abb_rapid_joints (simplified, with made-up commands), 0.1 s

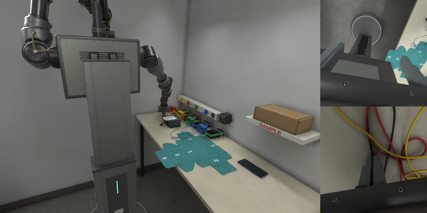R joints 42 43 -53 27 -49 -12 79, 512 -612 14, 18 -8 -98, -38 -92 0, 2. L joints 162 -3 -103 112 -31 57 -130, 260 -58 639, 0 0 -100, 0 -100 0, 110. Torso joints 913. Base. Camera -855 106 653, 85 -42 -32, -44 -90 3
T_ROB_R: MoveAbsJ [42.1,42.9,-53.3,26.9,-48.5,-12.2,78.9], v10, fine, tool0;
T_ROB_R: g_MoveTo 2.1;
T_ROB_L: MoveAbsJ [162.3,-3.3,-103.2,112.2,-30.9,56.6,-130.2], v10, fine, tool0;
T_ROB_L: g_MoveTo 110.0;
Set_torso [913.2];
Set_base [0.0,0.0,0.0];

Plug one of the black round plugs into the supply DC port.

T_ROB_R: MoveAbsJ [41.2,43.7,-52.7,30.3,-48.9,-13.9,80.7], v150, fine, tool0;
T_ROB_R: g_MoveTo 0.0;
